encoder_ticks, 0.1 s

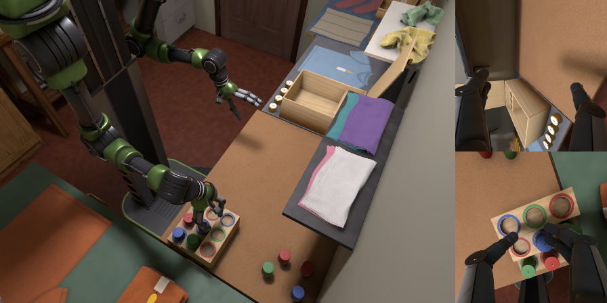R joints 7 -8 114 36 -83 95, 491 -233 945, 29 -9 -95, -28 -96 0, 41, tips 0 -30 145, 12 28 147, -12 29 147. L joints 4 -37 137 2 -82 -4, 376 213 1001, 84 0 -54, -54 0 -84, 126, tips 0 75 145, 12 -75 147, -12 -74 147. Torso joints 737. Base. Camera 757 -571 1909, -31 50 -81, 86 51 -1
2130,1961,3341,2457,1103,3133,41,0,-30,145,12,28,147,-12,29,147,2099,1624,3602,2073,1110,2002,126,0,75,145,12,-75,147,-12,-74,147,737,0,0,2048

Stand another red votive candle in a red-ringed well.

2132,2008,3293,2493,1041,3053,41,0,-30,145,12,29,147,-12,29,147,2099,1624,3602,2074,1110,2002,126,0,76,145,12,-74,147,-12,-74,146,737,0,0,2048
